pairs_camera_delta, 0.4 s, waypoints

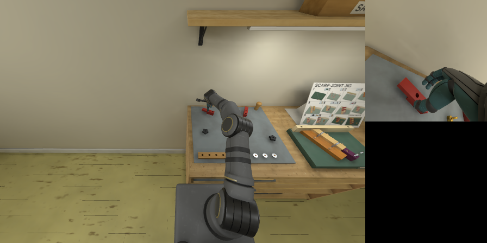R 200 -101 921, 0 66 75, 45 -67 59, 37, tips 12 15 105, 20 65 105, 5 65 105. Base. Head 0 49. Camera 1544, 0 -66 -75

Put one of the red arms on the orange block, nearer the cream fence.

position x=+2 y=+15 z=+16 rotation rx=+0.0 ry=-0.1 rz=+0.6 grip=-14 thumb thumb_x=+0 thumb_y=+6 thumb_z=-1 index index_x=+0 index_y=-4 index_z=+0 middle middle_x=+0 middle_y=-4 middle_z=-1 | base forward=+0 left=+0 turn_left=+0.0
